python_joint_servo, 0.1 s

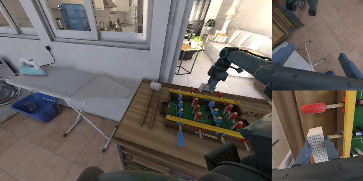R joints 93 75 -93 49 91 -90 -82, 411 -672 115, 0 0 -100, -83 56 0, 33. L joints 3 135 40 116 149 -97 46, 266 232 394, 0 0 -100, 0 100 0, 110. Torso joints 403. Base. Head -22 38. Camera 109 -32 484, 73 -30 -61, -37 -93 0
right.servo_j([1.622, 1.308, -1.628, 0.855, 1.590, -1.572, -1.426])
right.gripper.move(0.033)
left.servo_j([0.045, 2.359, 0.696, 2.027, 2.599, -1.695, 0.811])
left.gripper.move(0.110)
torso.move(0.403)
base.move(0.000, 0.000, 0.000)
head.move(-0.384, 0.661)

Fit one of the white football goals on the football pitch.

right.servo_j([1.672, 1.343, -1.601, 0.985, 1.556, -1.639, -1.471])
right.gripper.move(0.030)
head.move(-0.382, 0.661)
